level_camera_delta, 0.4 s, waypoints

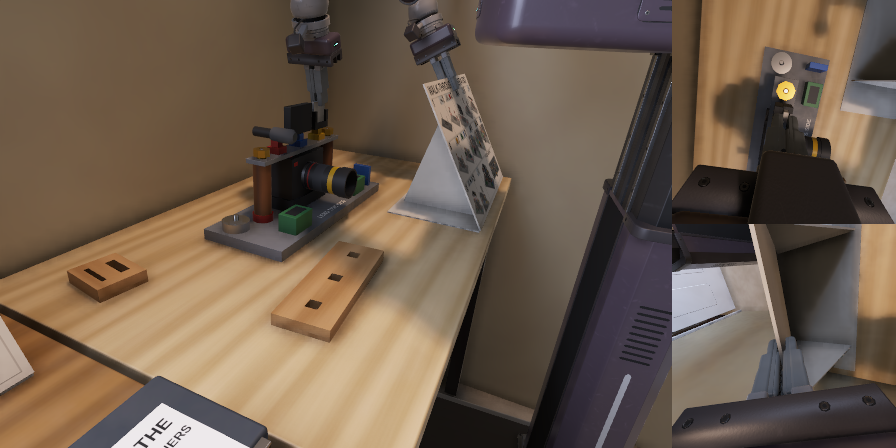R 264 84 995, 45 87 -22, -78 50 38, 7. L -29 109 892, 13 96 26, 90 0 -45, 5. Base. Camera 331, 2 40 92, 100 -5 0

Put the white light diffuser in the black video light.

R495490485501499500493 L500503499500500500511 B500500500
